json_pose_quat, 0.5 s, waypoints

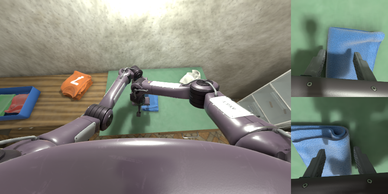R 472 16 60, 26 -13 -96, 0 99 -14, 52. L 593 19 73, 6 -18 -98, 3 -98 19, 52. Base. Head 0 60. Camera 124 0 779, 50 0 -87, 0 -100 0
{"right": {"position": [0.472, 0.016, 0.060], "rotation": [0.133, -0.009, 0.989, -0.067], "gripper": 0.052}, "left": {"position": [0.593, 0.019, 0.073], "rotation": [0.093, 0.995, 0.017, 0.026], "gripper": 0.052}, "base": [0.000, 0.000, 0.000], "head": [-0.001, 1.048]}

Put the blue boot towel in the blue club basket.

{"right": {"position": [0.472, 0.016, 0.030]}, "left": {"position": [0.594, 0.020, 0.030], "rotation": [0.094, 0.995, 0.017, 0.027]}, "head": [0.000, 1.047]}
